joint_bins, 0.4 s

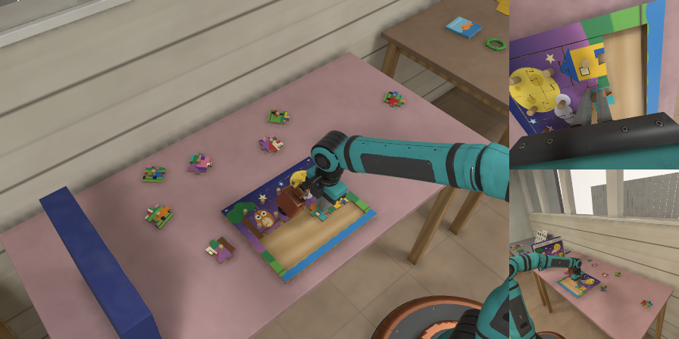R joints -19 -2 121 0 61 -79, 557 174 29, 0 0 -100, -99 -14 0, 10. Camera -29 746 1099, 56 -33 -76, -51 -86 0

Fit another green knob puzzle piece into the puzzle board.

128 128 128 128 129 127 61
